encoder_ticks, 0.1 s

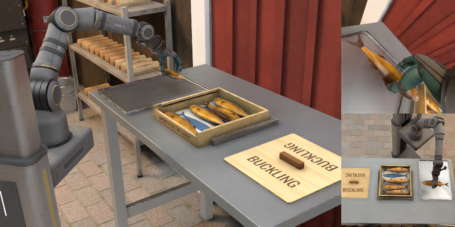R joints -4 36 -45 86 26 32 0, 544 -277 946, 0 0 -100, 71 -70 0, 43, tips 13 11 104, 17 66 105, 3 67 105. Torso joints 499. Base. Camera -1083 -807 1525, 87 29 -41, 29 -96 -5
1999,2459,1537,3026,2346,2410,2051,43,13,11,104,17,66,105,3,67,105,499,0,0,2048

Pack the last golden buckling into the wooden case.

2064,2370,1554,3104,2349,2399,1942,29,12,20,103,17,60,104,3,63,104,499,0,0,2048
